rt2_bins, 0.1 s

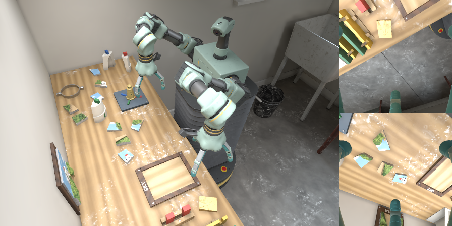R 446 53 282, 0 0 -100, -6 100 0, 126, tips 0 -71 147, 62 35 147, -62 35 147. L 392 501 303, 0 0 -100, 0 -100 0, 142, tips 0 82 147, 71 -41 147, -71 -41 147. Base. Camera 704 852 994, -29 -62 -73, -92 40 2

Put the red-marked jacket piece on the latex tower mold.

0 127 108 125 128 128 143 55 128 129 129 125 126 129 131 126 129 128 128 128 128 128 128 0 128 128 128 128 128 128 128 128 128 128 128 128
